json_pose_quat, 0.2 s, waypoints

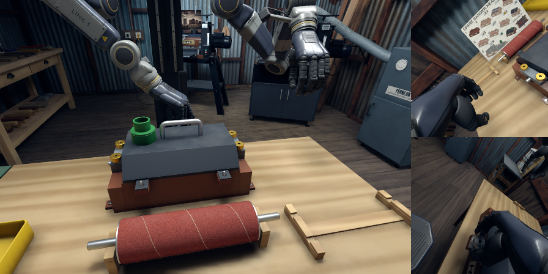R 323 4 109, -2 -2 -100, 7 100 -2, 32, tips 15 23 124, 23 70 125, 6 70 125, -10 40 66, -22 39 59. L 416 328 236, 0 0 -100, -99 13 0, 37, tips 14 -21 124, 21 -73 125, 4 -73 125, -12 -74 122, -28 -76 109. Base. Camera 931 -14 397, -86 16 -48, 18 98 0
{"right": {"position": [0.323, 0.004, 0.109], "rotation": [0.011, -0.035, -0.999, 0.008], "gripper": 0.032, "thumb": [0.015, 0.023, 0.124], "index": [0.023, 0.070, 0.125], "middle": [0.006, 0.070, 0.125], "ring": [-0.010, 0.040, 0.066], "little": [-0.022, 0.039, 0.059]}, "left": {"position": [0.416, 0.328, 0.236], "rotation": [0.000, 0.658, -0.753, 0.002], "gripper": 0.037, "thumb": [0.014, -0.021, 0.124], "index": [0.021, -0.073, 0.125], "middle": [0.004, -0.073, 0.125], "ring": [-0.012, -0.074, 0.122], "little": [-0.028, -0.076, 0.109]}, "base": [0.000, 0.000, 0.000]}

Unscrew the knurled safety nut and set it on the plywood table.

{"right": {"position": [0.327, 0.003, 0.110], "rotation": [0.003, -0.080, -0.997, 0.005], "thumb": [0.014, 0.023, 0.124], "middle": [0.006, 0.071, 0.125], "ring": [-0.010, 0.041, 0.066]}, "left": {"position": [0.416, 0.325, 0.237], "rotation": [0.000, 0.658, -0.753, 0.001], "thumb": [0.015, -0.020, 0.124], "middle": [0.004, -0.074, 0.125], "little": [-0.027, -0.076, 0.109]}}
